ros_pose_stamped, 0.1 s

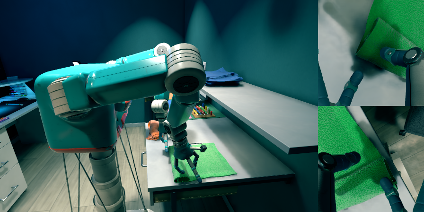R 409 -154 811, 27 0 -96, -93 -27 -26, 42, tips 0 -28 123, 96 0 108, 0 27 124, -93 0 111. L 355 64 810, 23 0 -97, 94 -27 22, 36, tips 0 25 123, 95 0 110, 0 -25 123, -96 0 108. Base. Camera 273 -728 1298, 3 94 -33, 100 -5 -3
right_pose: {position: {x: 0.4089, y: -0.1544, z: 0.8107}, orientation: {x: -0.789, y: 0.599, z: -0.109, w: 0.083}}
right_gripper: {position: 0.0416}
right_thumb: {thumb_x: 0.0000, thumb_y: -0.0276, thumb_z: 0.1231}
right_index: {index_x: 0.0964, index_y: 0.0000, index_z: 0.1083}
right_middle: {middle_x: 0.0000, middle_y: 0.0274, middle_z: 0.1236}
right_ring: {ring_x: -0.0930, ring_y: 0.0000, ring_z: 0.1114}
left_pose: {position: {x: 0.3549, y: 0.0639, z: 0.8103}, orientation: {x: 0.792, y: 0.599, z: 0.092, w: 0.069}}
left_gripper: {position: 0.0362}
left_thumb: {thumb_x: 0.0000, thumb_y: 0.0250, thumb_z: 0.1232}
left_index: {index_x: 0.0949, index_y: 0.0000, index_z: 0.1098}
left_middle: {middle_x: 0.0000, middle_y: -0.0247, middle_z: 0.1229}
left_ring: {ring_x: -0.0959, ring_y: 0.0000, ring_z: 0.1083}
base: {forward: 0.0000, left: 0.0000, turn_left: 0.000}

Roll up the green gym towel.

right_pose: {position: {x: 0.3928, y: -0.1539, z: 0.8143}, orientation: {x: -0.790, y: 0.600, z: -0.101, w: 0.078}}
right_gripper: {position: 0.0415}
right_thumb: {thumb_x: 0.0000, thumb_y: -0.0271, thumb_z: 0.1235}
right_index: {index_x: 0.0968, index_y: 0.0000, index_z: 0.1079}
right_middle: {middle_x: 0.0000, middle_y: 0.0275, middle_z: 0.1236}
right_ring: {ring_x: -0.0972, ring_y: 0.0000, ring_z: 0.1073}
left_pose: {position: {x: 0.3548, y: 0.0638, z: 0.8103}, orientation: {x: 0.792, y: 0.599, z: 0.092, w: 0.069}}
left_gripper: {position: 0.0364}
left_thumb: {thumb_x: 0.0000, thumb_y: 0.0251, thumb_z: 0.1228}
left_index: {index_x: 0.0962, index_y: 0.0000, index_z: 0.1088}
left_middle: {middle_x: 0.0000, middle_y: -0.0246, middle_z: 0.1230}
left_ring: {ring_x: -0.0958, ring_y: 0.0000, ring_z: 0.1086}
base: {forward: 0.0003, left: 0.0000, turn_left: 0.000}
